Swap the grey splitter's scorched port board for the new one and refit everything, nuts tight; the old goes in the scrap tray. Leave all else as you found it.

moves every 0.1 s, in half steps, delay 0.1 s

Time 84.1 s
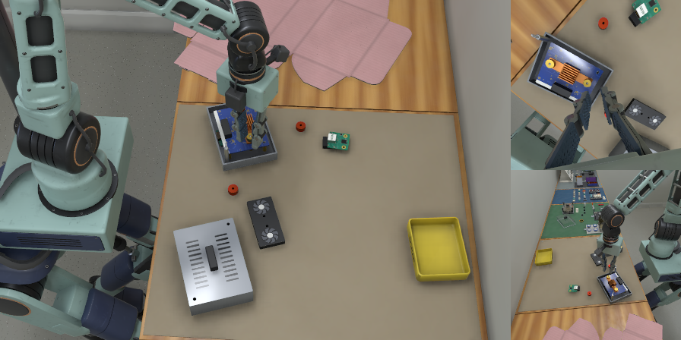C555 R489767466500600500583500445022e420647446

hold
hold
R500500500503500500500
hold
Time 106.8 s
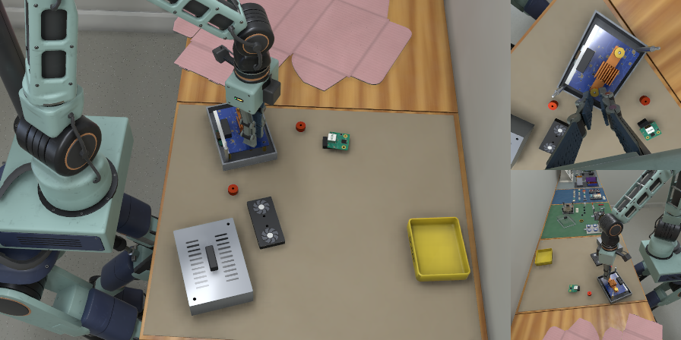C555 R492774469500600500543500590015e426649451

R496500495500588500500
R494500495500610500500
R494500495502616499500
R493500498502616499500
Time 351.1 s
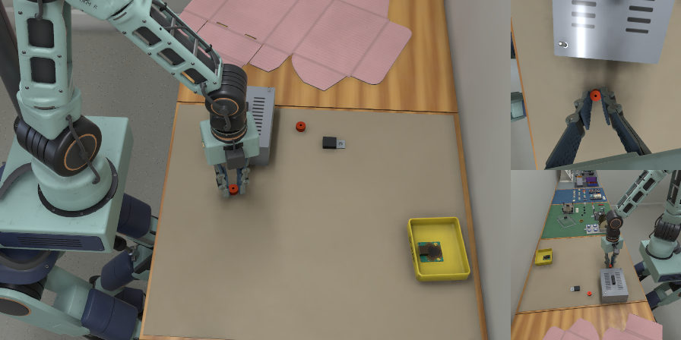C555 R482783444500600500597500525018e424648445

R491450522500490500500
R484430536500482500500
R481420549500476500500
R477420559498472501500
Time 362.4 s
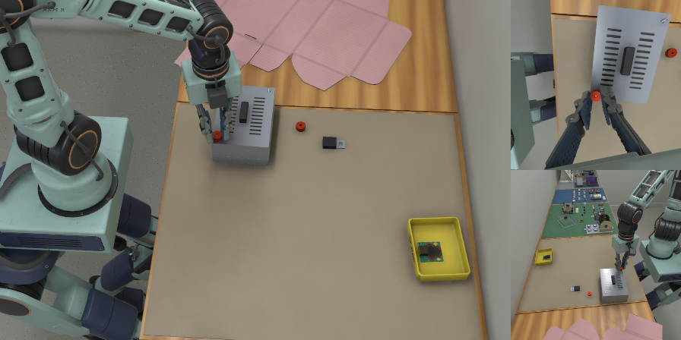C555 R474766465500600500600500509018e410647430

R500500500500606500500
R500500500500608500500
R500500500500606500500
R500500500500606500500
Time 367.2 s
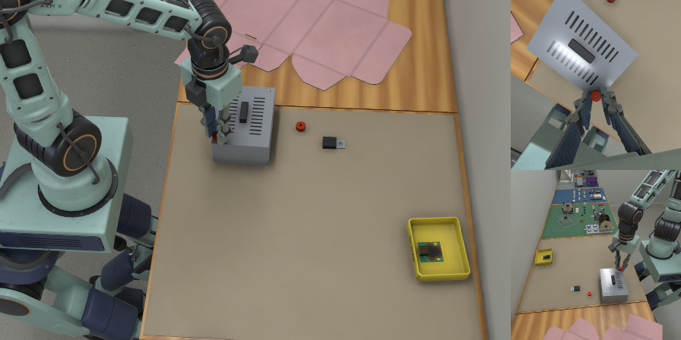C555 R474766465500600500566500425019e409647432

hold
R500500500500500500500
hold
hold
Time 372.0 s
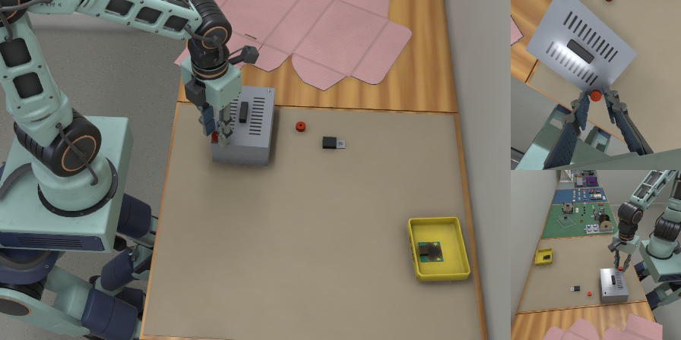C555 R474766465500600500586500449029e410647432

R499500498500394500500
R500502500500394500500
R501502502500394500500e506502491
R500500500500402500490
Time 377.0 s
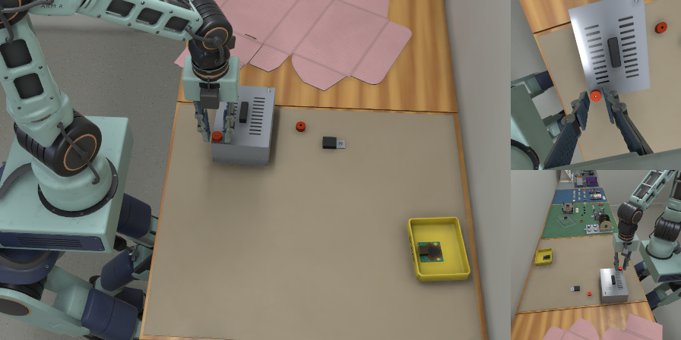C555 R474767465500600500597500525028e410647432

R500498500499430498500
hold
R500500500500532500500
R500500500500580500500
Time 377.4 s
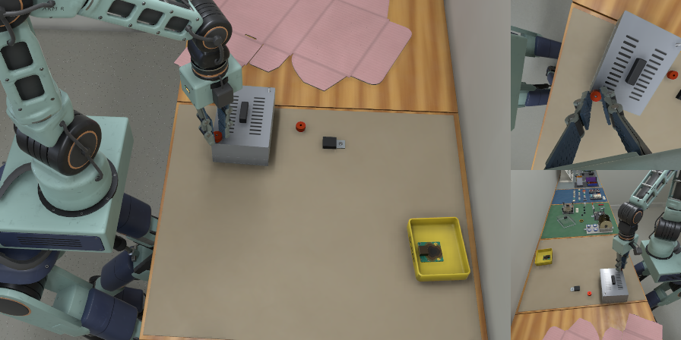C555 R474767465500600500586500551019e410647430

R500500500500602500500
R500500500500606500500
R500500500500606500500
R500500500500606500500
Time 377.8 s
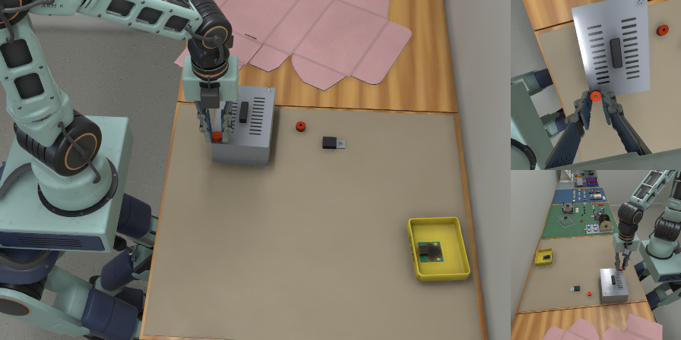C555 R474767465500600500598500479019e410647432

R500500500502606499500
R500500500502606499500
R500500500501604502500
R500500500501606502500
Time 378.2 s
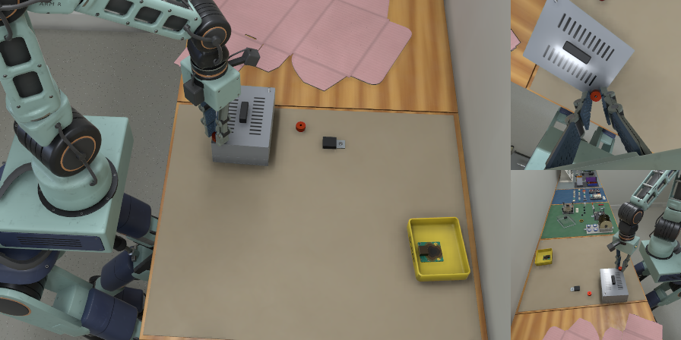C555 R474767465500600500554500416019e409646433

R500500500500606500500
R500500500500606500500
R500500500500606500500
R500500500500606500500e499502496
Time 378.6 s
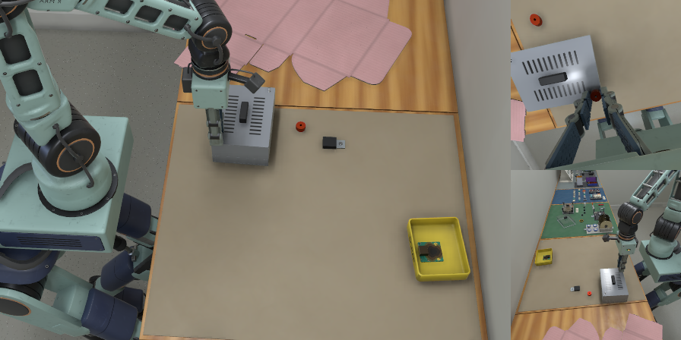C555 R474767465500600500468500405019e409646434

R500500500502606499500
R500500500502604499500
R500500500500606500500
R500500500500600500500
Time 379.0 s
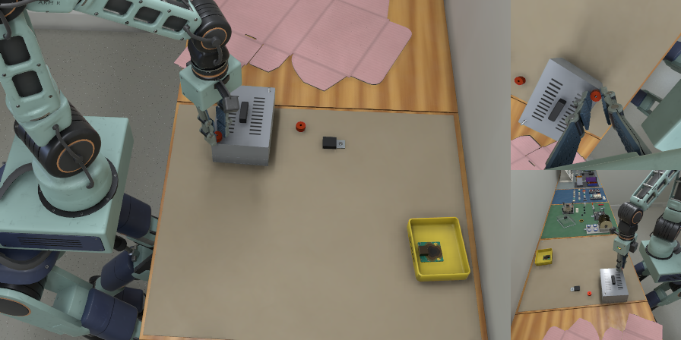C555 R474767465500600500415500447019e408647434

R500500500500570500500
R500500500500528500509
R500500500500470500500
R500500500500420500500
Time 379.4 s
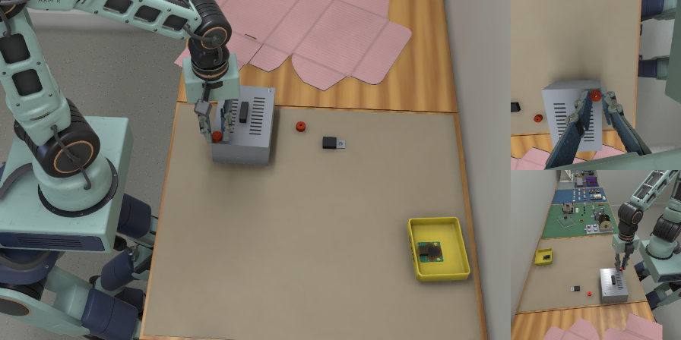C555 R474767465500600500402500482022e408647435

R500500500500398500500
R500500500500396500500
R500500500500396500500
R500500500500394500500
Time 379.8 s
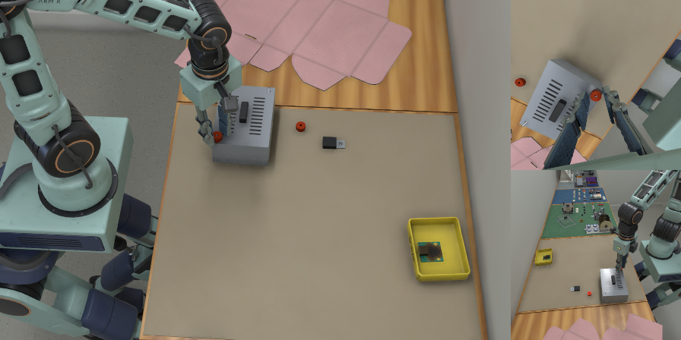C555 R474767465500600500447500415029e408647434

R500500500500394500500
R500500500500396500500
R500500500500394500500
R502500499499394498500
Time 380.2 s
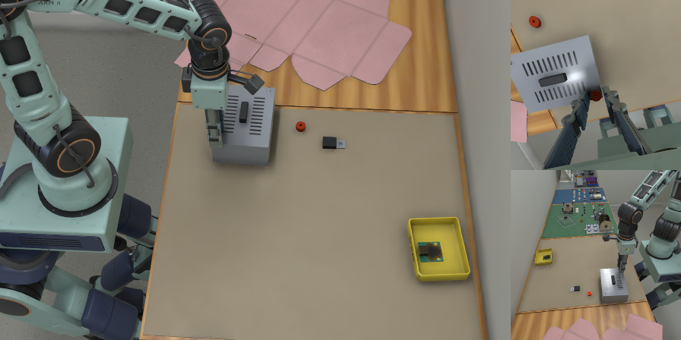C555 R474767465500600501514501401029e409647433

R500500500499396498500e506500491
R500500500498394501500
R500500500498394501500
R500500500500394500500
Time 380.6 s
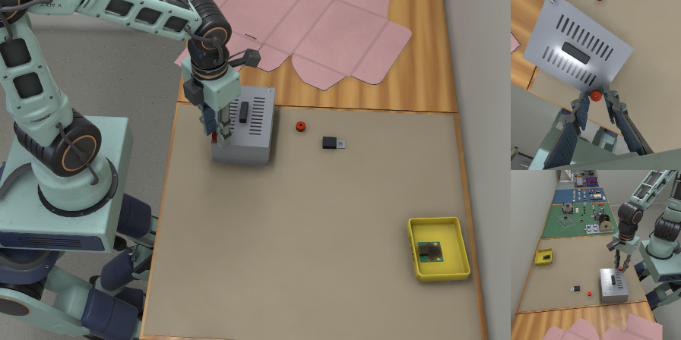C555 R474767465500600500586500449029e410647432

R500500500500396500500
R500500500500394500500
R500500500500394500500
R500500500500402500490
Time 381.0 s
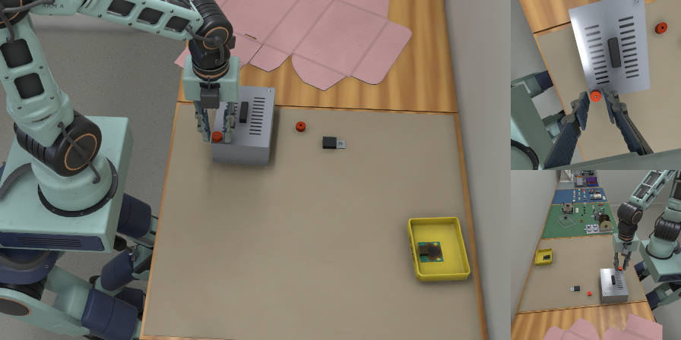C555 R474767465500600500599500516029e410647431

R500500500499432498500
R500500500500470500500
R500500500500526500500
R500500500500574500500
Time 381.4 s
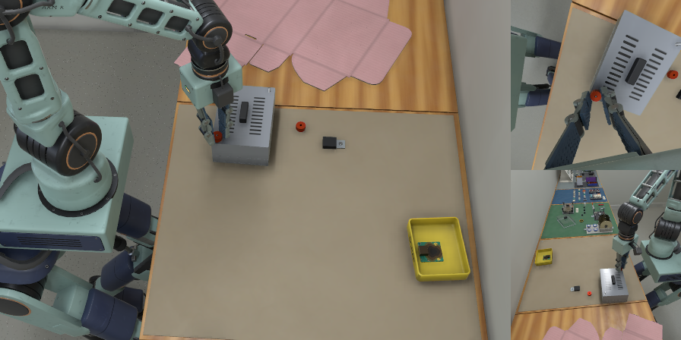C555 R474767465500600500586500551020e410647431

R500500500500592500500
R500500500500596500500
R500500500500596500500
R500500500500596500500e500500497
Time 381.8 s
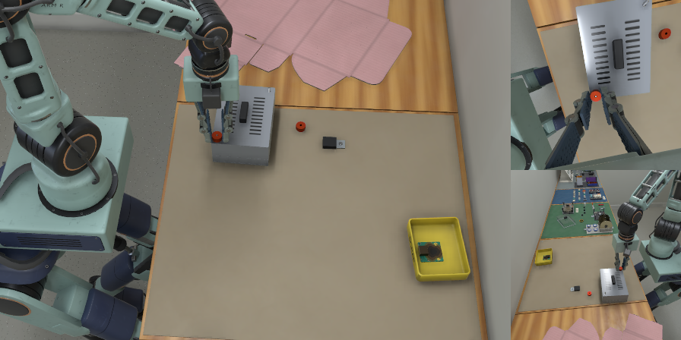C555 R474767465500600500599500486020e410647432

R500500500500598500500
R500500500500596500500
R500500500500598500500
R500500500502592499500
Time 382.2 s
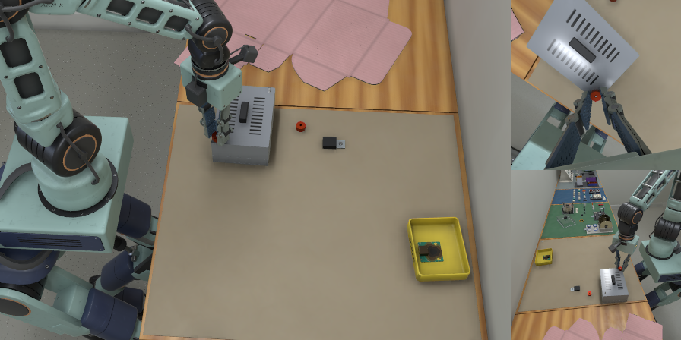C555 R474767465500600500557500418020e410647433

R500500500502564499500
R500500500500534500500
R500500500500514500500
hold
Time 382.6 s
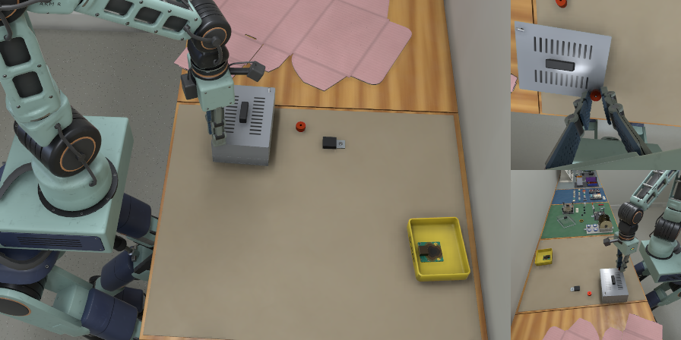C555 R474767465500600500529500404020e409647433

hold
R500504500500500500490
R500506500500504500490
R500510500500530500490
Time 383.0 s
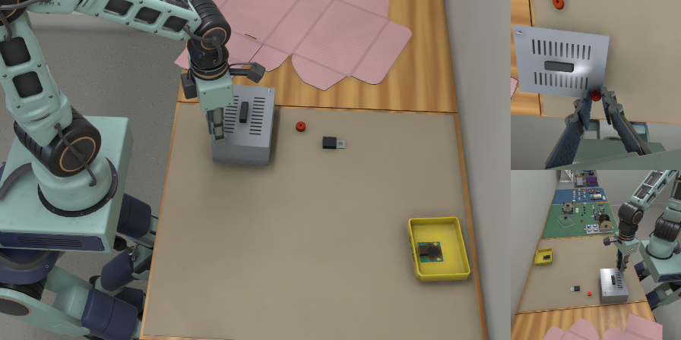C555 R474767465501600500524500403020e409647433

R500512500501558502500
R500512500501570502500
R500510500500568500500
R500508500500544500500
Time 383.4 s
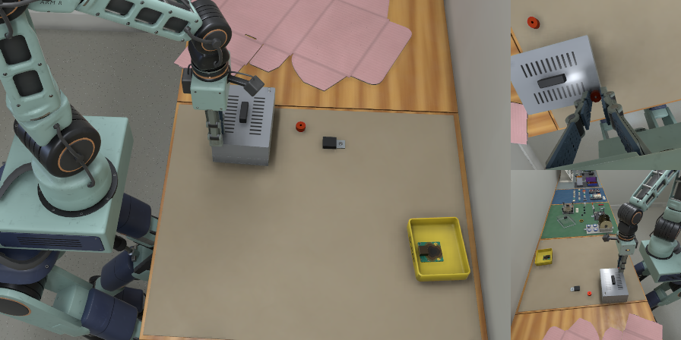C555 R474767465501600500478500403018e409647434

hold
hold
R500508500500522500500
R500508500500538500500
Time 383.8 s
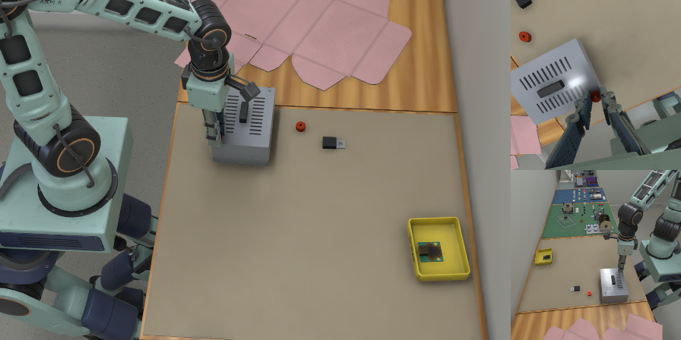C555 R474768465500600500469500405018e409647434

R500508500500530500500
hold
hold
R500508500500522500500
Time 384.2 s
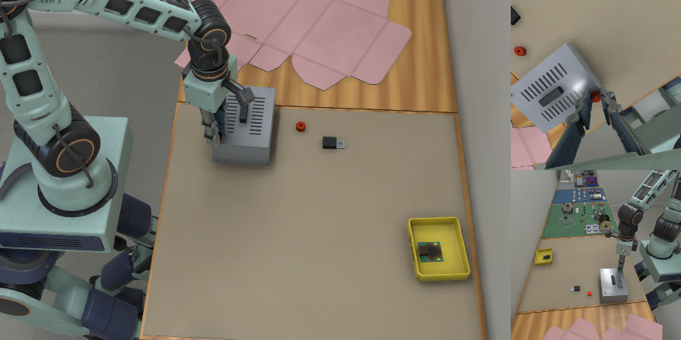C555 R474768465501600500456500410018e409647434

R500508500500538500500
R500508500501530502500
hold
hold
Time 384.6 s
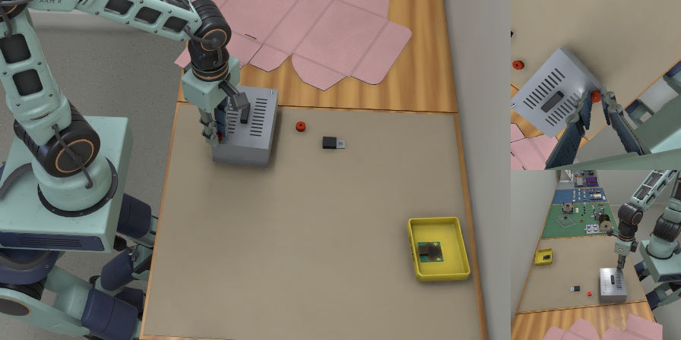C555 R474768465500600501442500419018e409647434

R499500498
R499496498498500501512
R499494498
hold
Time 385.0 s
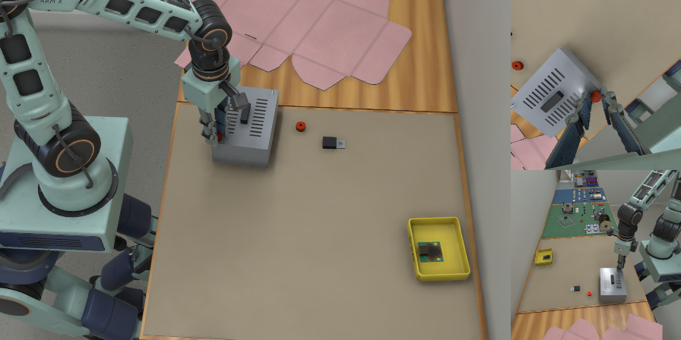C555 R474767465500600500442500419031e409647434

hold
hold
hold
R501480502500498500500
R504464502
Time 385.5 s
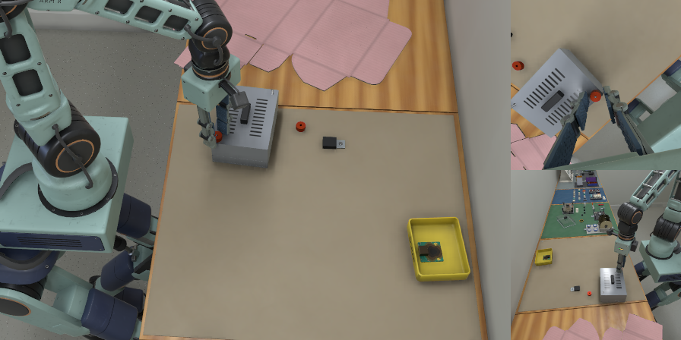C555 R474765465500600500442500418031e408647434

R503474500500498500500e491502482
R503492500e503502483
Re505500489
R505498504500494500503
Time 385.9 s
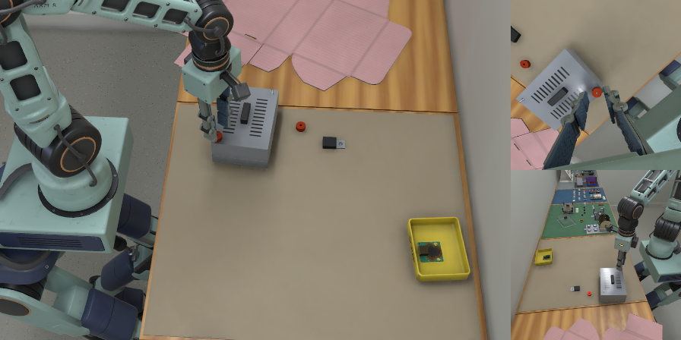C555 R475762465500600500443500418031e407647430

R523492511500476500500
R541490519500458500500
R553494525500448500500
R557498527500444500500
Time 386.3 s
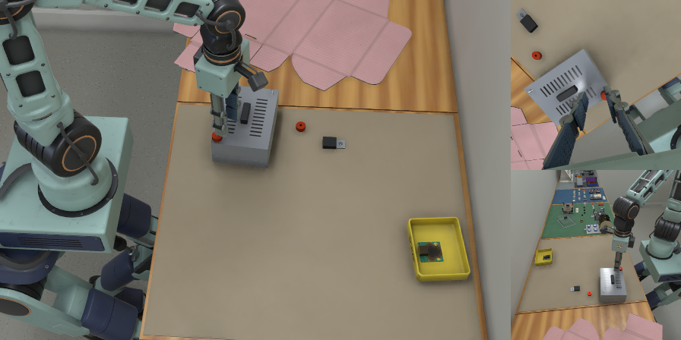C555 R483760469499600500467500405034e413647436

R559500526500442500500
R559502526502440499500
R559504529500440497500
R557506527500440497500
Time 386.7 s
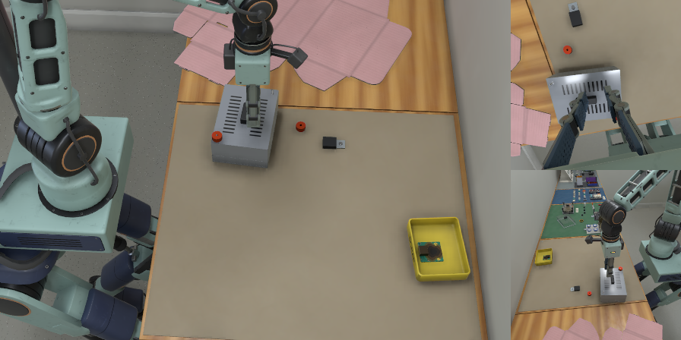C555 R495760475500600500511500401034e423648447

R557510527500440500500
R559512526500440500500
R559516526500442497500
R553524525500446497500
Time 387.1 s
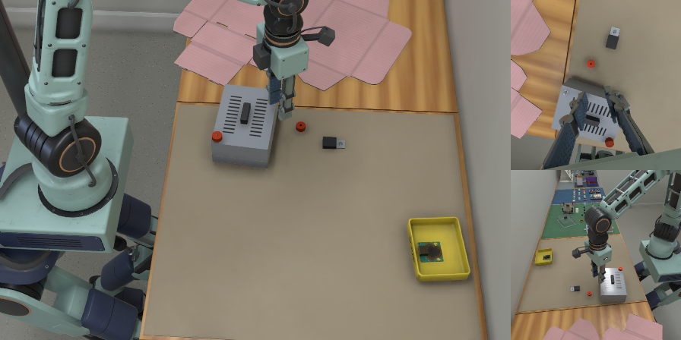C555 R508763480499600500553500415034e434652456

R548542522502450499500
R539554519502460499500
R523554511502478499500
R508542504499492498500
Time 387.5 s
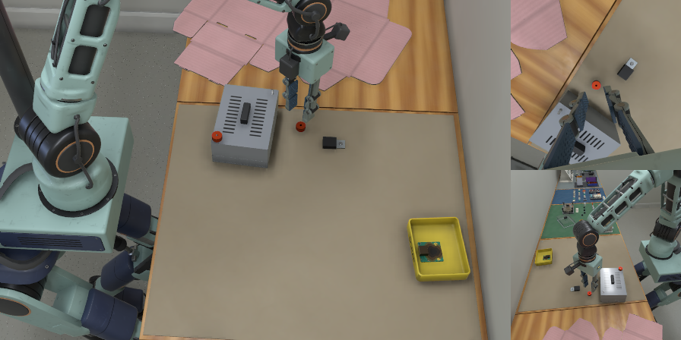C555 R516773484499600500575501434034e445657462

R500522500
hold
R499498498502500499500
hold
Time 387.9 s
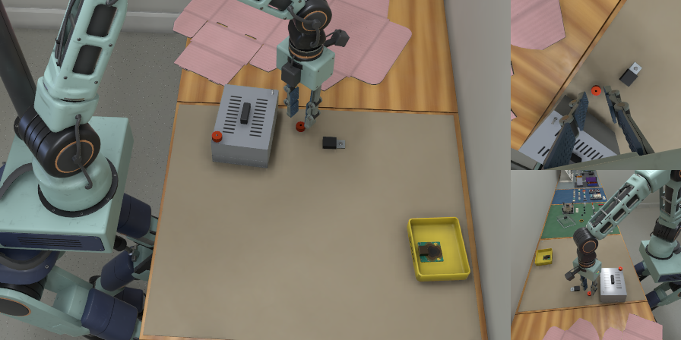C555 R516776484500600500575500434034e446658463

hold
R500522500500500500497
R500540500
R500538500
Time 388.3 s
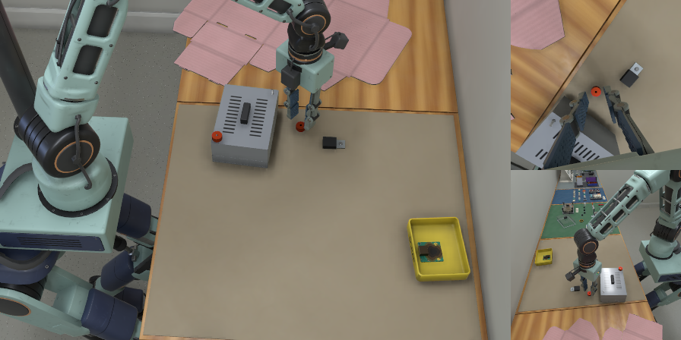C555 R516780484500600500575500434031e448659464

R502524499
hold
R500504500
hold
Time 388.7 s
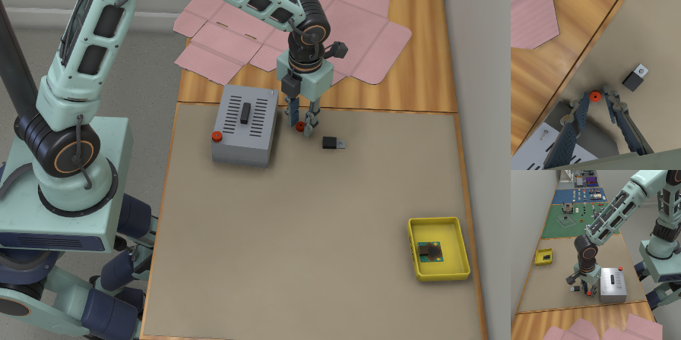C555 R516784484500600500575500434031e449660464

R498500501500500500470
hold
hold
hold
hold
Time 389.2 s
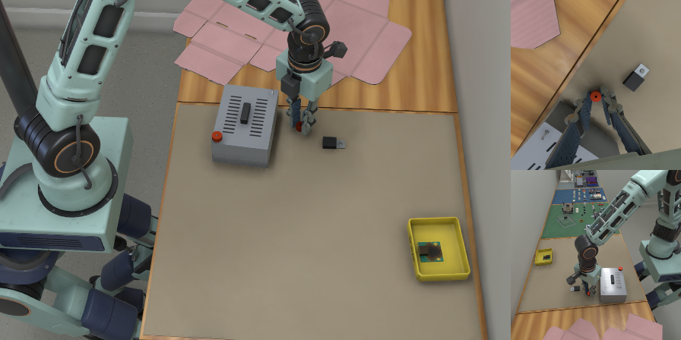C555 R516784484500600500575500434019e449660464

hold
hold
hold
R498478501500494500500e487494499
R495456504500484500500e477486492
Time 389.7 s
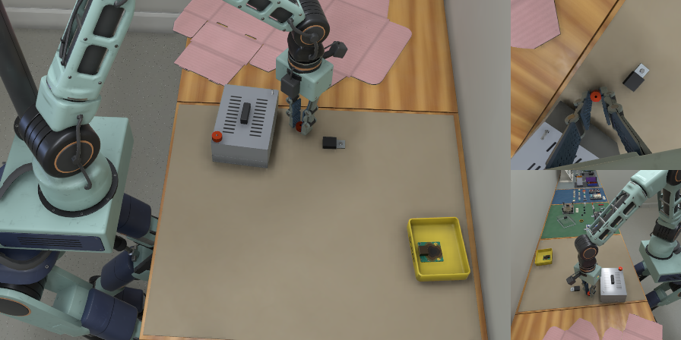C555 R516781484500600500578500437019e448659464

R489438508500468500500
R485430511500454500500
R479434513500444500500
R476442515498436501500
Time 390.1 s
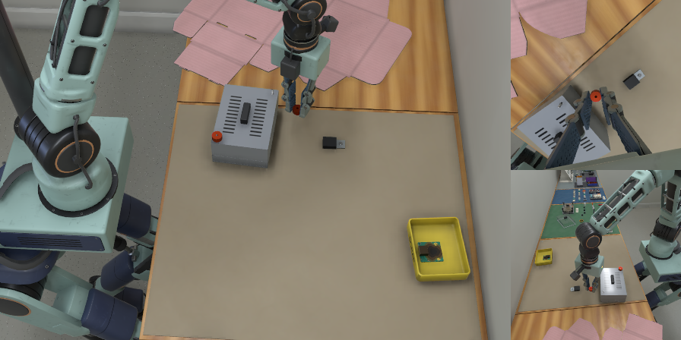C555 R513768486501600500593500463019e441655459

R477456517498432501500
R477468517498430501500
R475482516501428502500
R473490517501426502500
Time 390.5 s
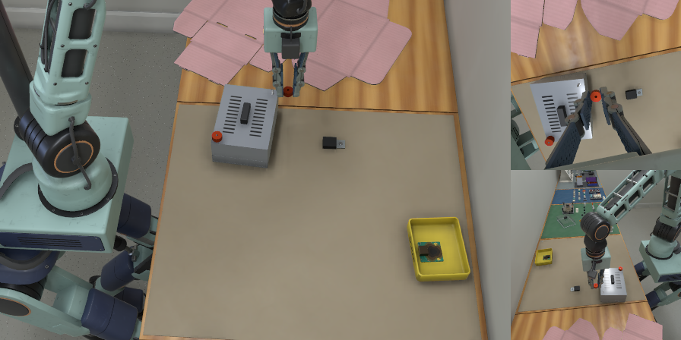C555 R508760490500600500599500515019e436652455

R473496517500426500500
R476500518500428500500
R481504514500442500500
R487508509500460500500
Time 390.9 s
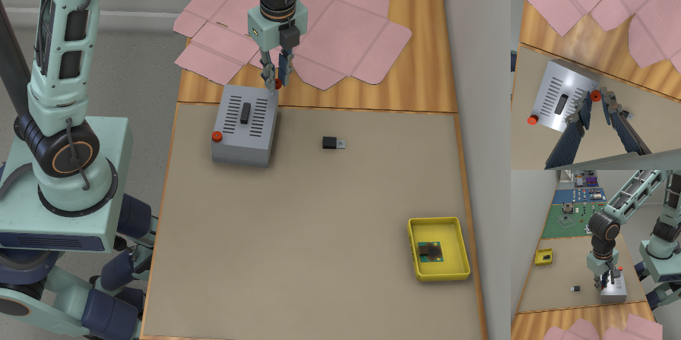C555 R502760494500600500579500562019e434651454

R494506505500480500500
hold
hold
hold
R498504501
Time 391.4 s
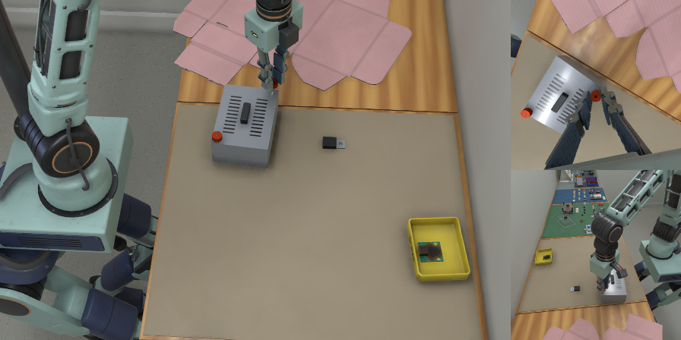C555 R501761494500600500573500569019e434651454

R497508500
R497510500
R500510500
R500512500
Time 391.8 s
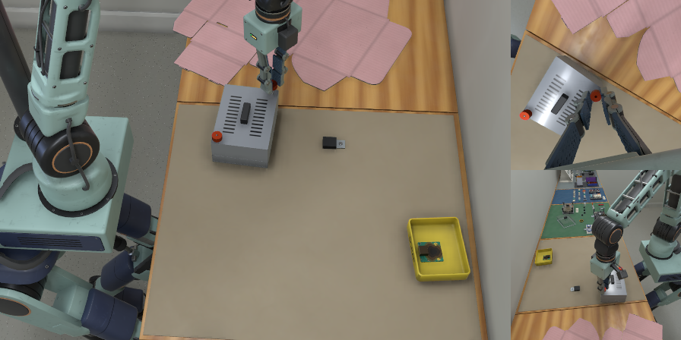C555 R501763494500600500573500569019e435651454

R500512500
R500508500
R500506500
hold
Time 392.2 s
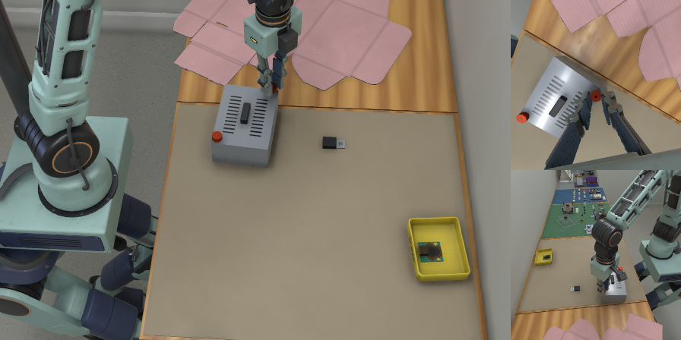C555 R501765494500600500573500568019e435652454

hold
hold
R500504500
R500508500
R500508500
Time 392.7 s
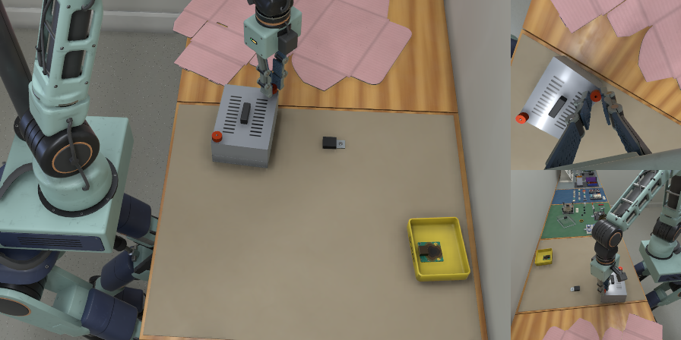C555 R501766494500600500573500568019e436652455

R500506500500506500500
R500502500500544500500
R500502500500584500500
R500502500500602500500e493500515
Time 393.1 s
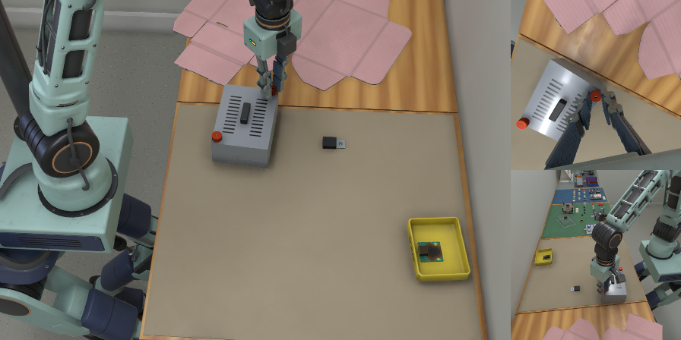C555 R501766494500600500586500551019e436652455

R500502500500604500500
R500502500500604500500
R500502500500606500500
R500502500500606500500
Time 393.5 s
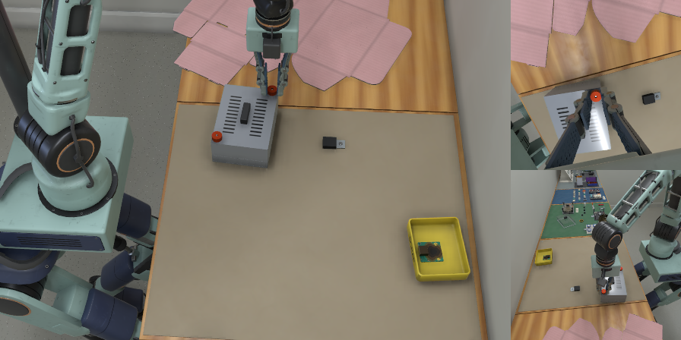C555 R501766494500600500597500475019e434652458

R500502500500604500500
R500502500502606499500
R500504500502606499500
R500502500500606500500e492502516
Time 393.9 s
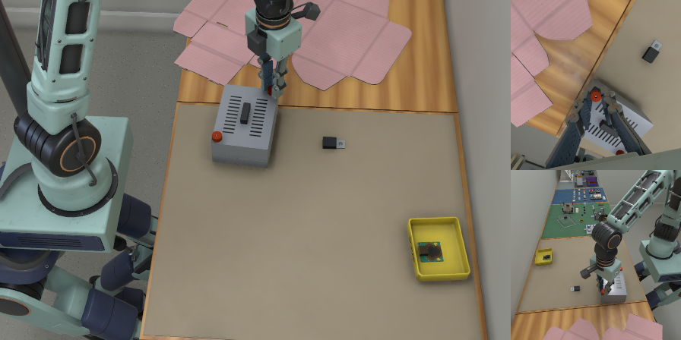C555 R501766494500600500550500413019e433652460

R500502500501604502500
R500504500500604500500
R500504500500606500500
R500502500500608500500
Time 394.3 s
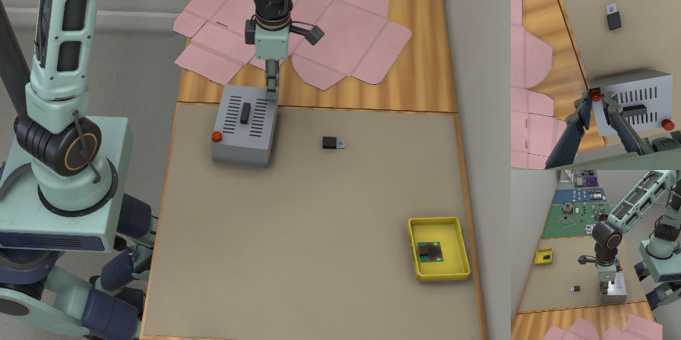C555 R501767494500600500474500403019e432653463

R500502500500604500500
R500502500500606500500e491504519
R500502500500600500500
R500502500500570500500
